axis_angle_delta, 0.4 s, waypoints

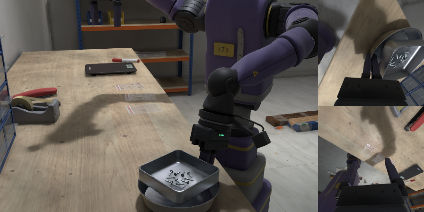R 349 -265 279, 0 0 -100, 1 -100 0, 66. L 520 118 27, 32 -4 -95, 91 -25 32, 3. Camera 1056 356 383, -79 -50 -35, -54 84 0

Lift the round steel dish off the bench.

right position: 1.2 5.5 -3.0; rotation: 0.04 -0.12 0.99 10.5; gripper: 4.9
left position: -4.2 -2.7 5.0; rotation: -0.01 0.00 -1.00 8.6; gripper: 0.0
